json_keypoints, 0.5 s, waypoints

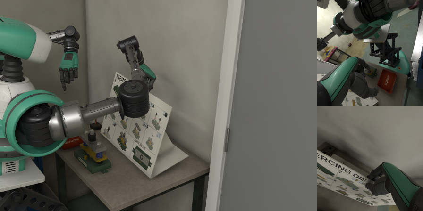R 544 2 275, -21 2 -98, 97 -11 -21, 0, tips 15 39 124, 24 50 125, 4 52 125, -10 43 56, -22 42 51. L 338 266 262, 1 0 -100, 60 80 0, 39, tips 15 -10 124, 15 -84 125, 6 -43 74, -10 -41 66, -21 -39 60. Base. Camera -306 -1243 907, 55 72 -42, 81 -59 4
{"right": {"points": [568.8, 0.0, 392.5, 534.2, 3.1, 277.2, 553.6, 1.0, 273.0], "thumb": [14.7, 39.1, 124.0], "index": [24.2, 49.7, 125.4], "middle": [3.8, 51.9, 125.1], "ring": [-10.2, 42.8, 56.1], "little": [-21.9, 41.8, 50.7]}, "left": {"points": [337.1, 266.4, 382.2, 355.8, 289.9, 262.3, 320.4, 242.7, 262.1], "thumb": [14.7, -9.6, 124.0], "index": [14.8, -84.1, 125.3], "middle": [6.5, -43.2, 74.0], "ring": [-10.0, -40.6, 65.8], "little": [-21.2, -39.2, 59.6]}, "base": [0.0, 0.0, 0.000]}

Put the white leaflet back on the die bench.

{"right": {"points": [615.9, -4.8, 370.8, 572.5, 0.0, 258.6, 591.5, -2.1, 252.9], "thumb": [22.3, 74.1, 105.0], "index": [16.2, 25.9, 112.5], "middle": [4.9, 39.6, 118.5], "ring": [-10.6, 42.3, 55.9], "little": [-21.3, 41.0, 51.4]}, "left": {"points": [336.4, 266.6, 382.2, 355.2, 290.2, 262.3, 319.7, 242.8, 262.1], "thumb": [14.5, -9.4, 124.0], "index": [14.8, -84.3, 125.3], "middle": [6.5, -43.2, 74.1], "ring": [-9.9, -40.2, 65.4], "little": [-21.7, -39.3, 59.2]}, "base": [0.1, 0.2, 0.000]}
